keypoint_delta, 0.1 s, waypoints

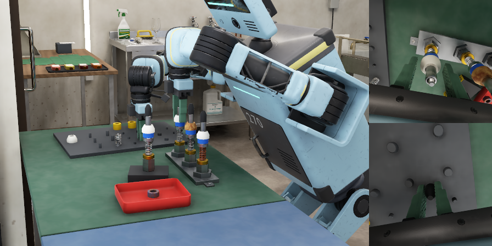R -142 506 1737, 1 100 0, 34 0 -94, 16. L -12 394 1575, 0 100 0, 34 0 -94, 46. Base. Camera 531, 0 25 97, 100 -1 0

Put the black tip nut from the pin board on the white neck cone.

R500499500506500484495500515 L500501500502500496498500504 B500500500
